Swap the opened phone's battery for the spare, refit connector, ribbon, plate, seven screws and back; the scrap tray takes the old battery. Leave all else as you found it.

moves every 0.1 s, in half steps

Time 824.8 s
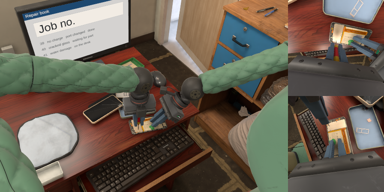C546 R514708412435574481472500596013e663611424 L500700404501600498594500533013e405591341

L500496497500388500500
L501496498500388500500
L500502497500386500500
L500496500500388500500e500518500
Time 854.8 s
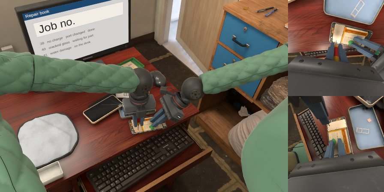C546 R514708412435574481472500596013e663614423 L500700404500600498599500515013e405590341

L497506497500608500500
L497506497500576500500e509510508
L498506496500532500500
L500506497
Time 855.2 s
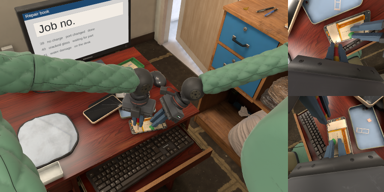C546 R514708412435573481472500596013e663613423 L500700404500600498596500471013e406589341

hold
hold
L500500497
L500496497499492502500
L500494497499454502500
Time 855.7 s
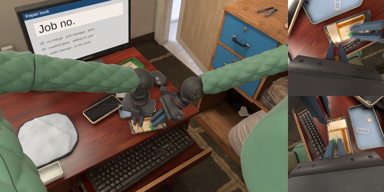C546 R514708412435573481472500596013e663613423 L500700404499600497596500473013e406589342

L500494497502414501500e500508503
L500496497502394501500e497508500
L501496498500390500500e502506501
L501500498500388500500
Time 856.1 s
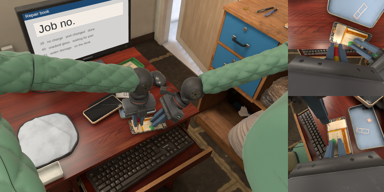C546 R514708412435574481472500596013e663613423 L500700404501600497591501542013e405589341

L501496498500388500500e500508500
L501496498500388500500
L501498498502386501500e500506503
L498498499502388501500
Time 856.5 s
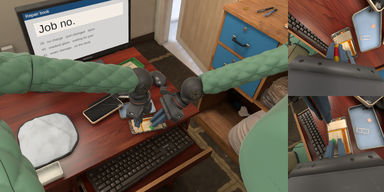C546 R514708412435573481472500596013e663613423 L500699404502600499540501592013e405590341

L498498499500390500500e502506501
L498500499500386500500
L500496500500388500500e503506503
L500496500500386500500
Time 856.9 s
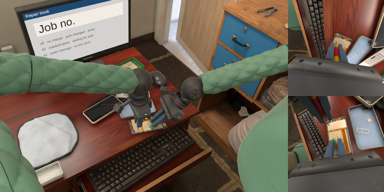C546 R514708412435574481472500596013e664614423 L500699404502600501451500587013e405589340

L498498499500388500500e502510504
L497498497500388500500
L497498497500390500500e503508505
L497500497500386500500
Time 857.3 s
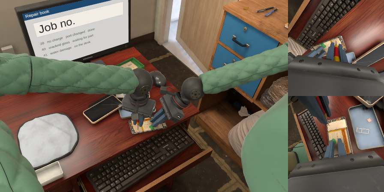C546 R514708412435573481472500596013e663613423 L500700404501600501403500524013e404590340

L498496499502386501500e506508505
L500500497500388500500
L500496497500388500500e505512504
L498496499500388500500
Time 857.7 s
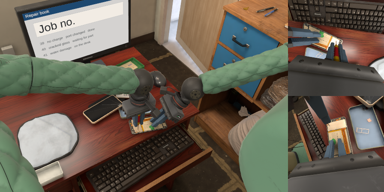C546 R514708412435574481472500596013e664614423 L499699404499600501417500445013e404591340

L498498496500388500500e503512505
L498498496500394500500
L498498499502430501500
L500504497
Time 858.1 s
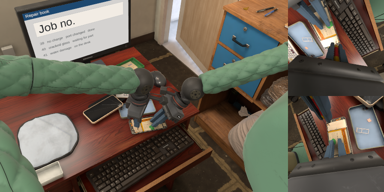C546 R514708412435573481472500596013e663612423 L499700404498600500472500404013e404593341

L500498497500494500500
L500500497
hold
L500502497502500501500
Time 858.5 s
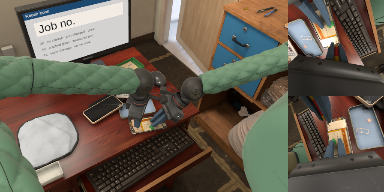C546 R514708412435574481472500596013e663613423 L499700404498600500475499403013e404593341

Le511500509
hold
hold
L500502497500502500500
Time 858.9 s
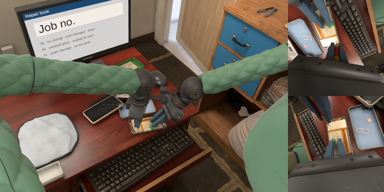C546 R514708412435573481472500596013e663612423 L499700404497600500475500403013e405592341

hold
hold
L500498497
L498496499500500497500
hold
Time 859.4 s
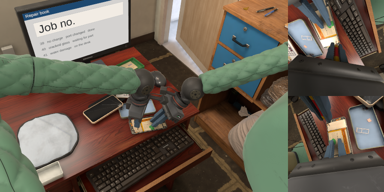C546 R514708412435573481472500596013e663612423 L499700404497600500475500403013e405592341

L500498497500500500500
L503500497
hold
L500500497
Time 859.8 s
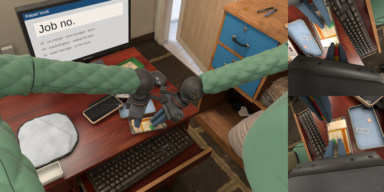C546 R514708412435573481472500596013e663612423 L499700404498600500475500403013e405592341

hold
L500500497
L500500497500500503500
hold
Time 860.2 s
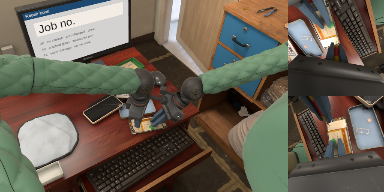C546 R514708412435574481472500596013e663612423 L500700404497600500475500403013e405592341

hold
hold
L498504499498546499500
L498506499498592499500e503510503
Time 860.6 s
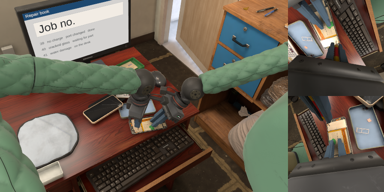C546 R514708412435573481472500596013e663612423 L500700404497600500472500404013e405592341

L498506499500612500500
L500506497500614500500e506504505
L500506497500616500500
L500506497500616500500e506504505
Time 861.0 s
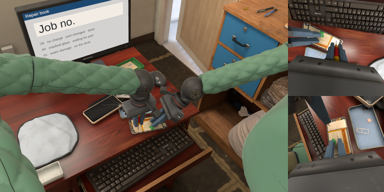C546 R514708412435574481472500596013e663613423 L500700404499600502412500453013e405591341

L500506497500582500500
L498506499497536500500
hold
hold
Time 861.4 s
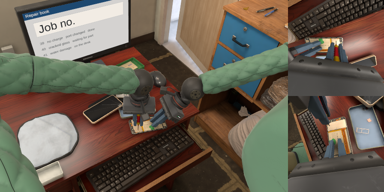C546 R514708412435573481472500596013e663613423 L500700404500600501400500498013e405590341

L500506497
hold
L500506497502502501500
L500506497500534500500
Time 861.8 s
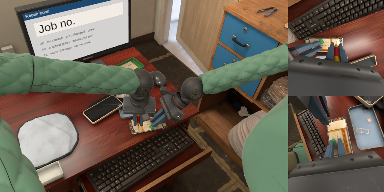C546 R514708412435573481472500596013e663613423 L500700404499600502400499499013e405590341

L500506497500578500500e505508504
L500506497498604499500
L500506497500608500500e503508505
L500506497500608500500
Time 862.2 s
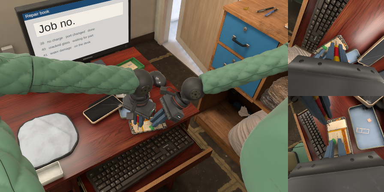C546 R514708412435573481472500596013e663613423 L500700404501600501414500552013e405590341

L500506497500608500500e506508505
L500506497500596500500
L500506497500556500500
L500506497500520500500
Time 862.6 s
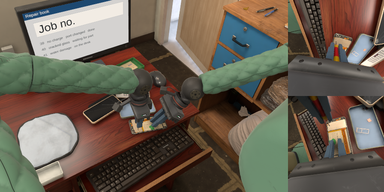C546 R514708412435574481472500596013e664614423 L500700404502600500470500595013e405590341

hold
hold
L500506497500544500500
L498506496500588500500e503514505
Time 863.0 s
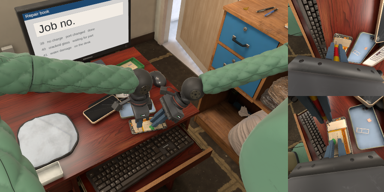C546 R514708412435574481472500596013e664614423 L500700404502600500482500598013e405590341

L498506496500610500500
L498506496500612500500e508510507
L498506496500616500500
L498506496500614500500e506512508
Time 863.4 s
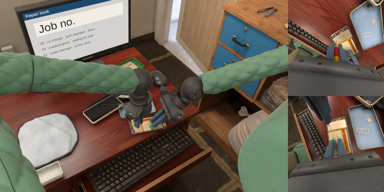C546 R514708412435573482472500596013e664614423 L500700404502600499550500587013e405590341

Re485500508 L498506496500586500500
L498506496500542500500e508510507
L500506497
hold
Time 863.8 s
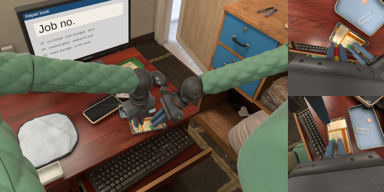C546 R514708412435574481472500596013e664614423 L500700404501600498585500553013e405590341

hold
hold
L500506497500526500500
L498506496500550500500
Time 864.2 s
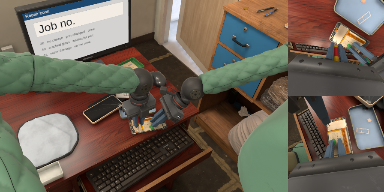C546 R514708412435574481472500596013e664614423 L500700404501600498588500547013e405590341

L498506496500560500500e506510508
L498506496500558500500
L500506497499538502500
hold
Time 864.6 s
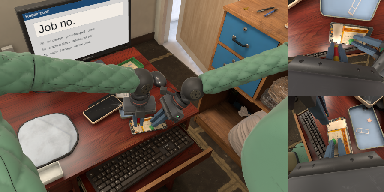C546 R514708412435573481472500596013e663613423 L500700404500600498599501512013e406590341

L500506497498504499500
hold
hold
hold
